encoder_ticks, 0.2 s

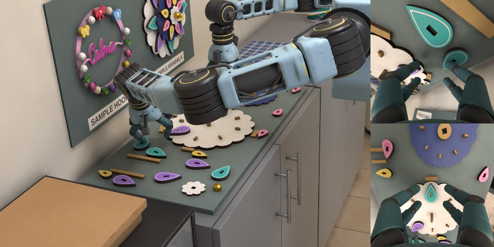R joints 75 35 -79 98 -103 94 62, 476 -117 99, 0 -1 -100, -100 1 0, 45, tips 19 -30 131, 19 31 131, -19 30 131, -19 -30 132. L joints 73 36 -84 70 -79 61 56, 586 121 50, 10 -48 -87, 89 44 -14, 48, tips 19 33 131, 19 -31 131, -19 -31 131, -19 31 131. Torso joints 676. Base. Camera -178 1299 747, 44 -78 -44, -89 -45 -9
2896,2446,1153,3165,881,3120,2755,45,19,-30,131,19,31,131,-19,30,131,-19,-30,132,2877,2454,1087,2847,1148,2741,2682,48,19,33,131,19,-31,131,-19,-31,131,-19,31,131,676,0,0,2048

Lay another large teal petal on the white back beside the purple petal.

2882,2555,1166,3220,893,3108,2701,44,19,-30,131,19,30,131,-19,29,131,-19,-30,132,2875,2451,1085,2863,1146,2735,2701,46,18,31,131,19,-31,131,-19,-31,131,-19,31,131,676,0,0,2048
